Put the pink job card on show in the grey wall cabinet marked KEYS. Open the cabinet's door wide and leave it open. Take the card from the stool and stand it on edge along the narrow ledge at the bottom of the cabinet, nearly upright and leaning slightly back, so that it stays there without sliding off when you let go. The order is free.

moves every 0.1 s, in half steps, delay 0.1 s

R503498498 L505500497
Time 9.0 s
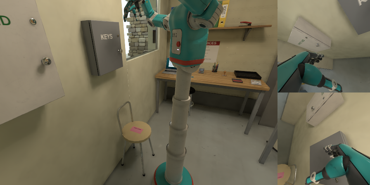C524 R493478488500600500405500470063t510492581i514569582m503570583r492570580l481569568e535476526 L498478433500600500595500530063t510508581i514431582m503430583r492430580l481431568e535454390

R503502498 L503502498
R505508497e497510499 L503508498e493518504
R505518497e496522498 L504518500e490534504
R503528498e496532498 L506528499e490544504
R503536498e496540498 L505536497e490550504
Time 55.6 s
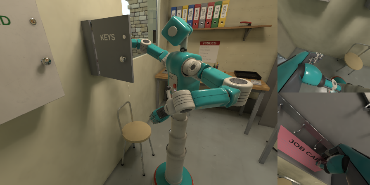C524 R444547517489599493421496561000t510525582i516533583m504536583r494527541l486527536e517521509 L521575362514561578591461514063t510508581i514431582m503430583r492430580l481431568e585547349

R501506502
hold
hold
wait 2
R506500501
Rt501506498
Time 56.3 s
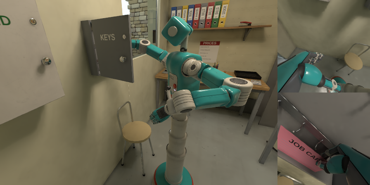C524 R444548517491599492421498561000t510525582i516533583m504536583r494527541l486527536e515522507 L521575362514561578591461514063t510508581i514431582m503430583r492430580l481431568e585547349

hold
hold
R506500501499500498500t500503499i500498499m500499500
Rt500499500i500499500m500499500
R504500500500500500500t500497500i500502500m500502500
Rt500496500i499504500m500505500
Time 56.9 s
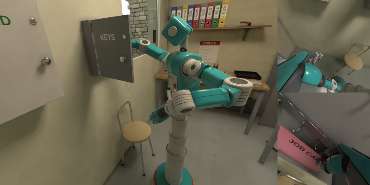C524 R444548517492599491421499561000t510524582i516533583m504536583r494527541l486527536e515522507 L521575362514561578591461514063t510508581i514431582m503430583r492430580l481431568e585547349

Rt501495500i500510500m500506500r500500501l500500501
Rt500498500i500508500m500504500
Ri500505500r500499502
Ri500501500r500499502l500500501
R504496500l500500501
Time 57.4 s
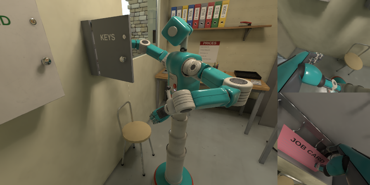C524 R444548517491599491421498561012t510520582i516542583m504541583r494527542l486527537e515522507 L521575362514561578591461514063t510508581i514431582m503430583r492430580l481431568e585547349

R504488500l500499502
R504478500
R504470500502500503500
R506468499504500507500
R509468499505500509500
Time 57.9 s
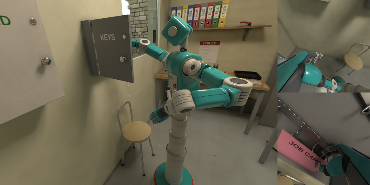C524 R444544517491599492421498561011t510520582i516542583m504541583r494526543l485526539e515520506 L521575362514561578591461514063t510508581i514431582m503430583r492430580l481431568e585547349

R516470495506500510500t500499500i500501500m501501500
R527476490506500513500
R541484482507500515500t500494500i500506500m500506500
R555490475508500516500m500506500
R563494468507500515500t500490500i500510500m500510500
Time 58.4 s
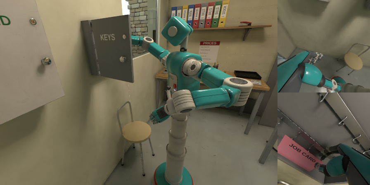C524 R448537515480598497422486561015t510519582i516543583m504543583r494526543l485526539e522518512 L521575362514561578591461514063t510508581i514431582m503430583r492430580l481431568e585547349

R568498465508500514500i500507500
R562500467506500510500t500493500i500506500m500507500
R550500474504500507500i500503500
R533500484502500503500m500502500
hold
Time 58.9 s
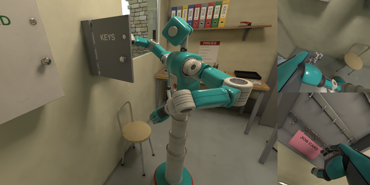C524 R463536507469595504425473560036t509508582i516554583m504554583r494526543l485526539e533523522 L522575362514561578591461514063t510508581i514431582m503430583r492430580l481431568e585547349

hold
hold
hold
hold
hold
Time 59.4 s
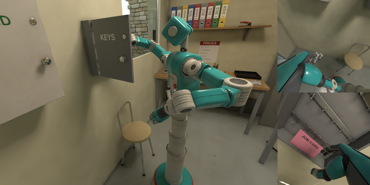C524 R465536506469595504425473560037t509507582i516554583m504555583r494526543l485526539e533524522 L521575362514561578591461514063t510508581i514431582m503430583r492430580l481431568e585547349

hold
hold
hold
hold
hold
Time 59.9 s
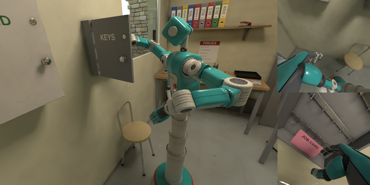C524 R465536506469595504425473560037t509507582i516554583m504555583r494526543l485526539e533524522 L521575362514561578591461514063t510508581i514431582m503430583r492430580l481431568e585547349

done
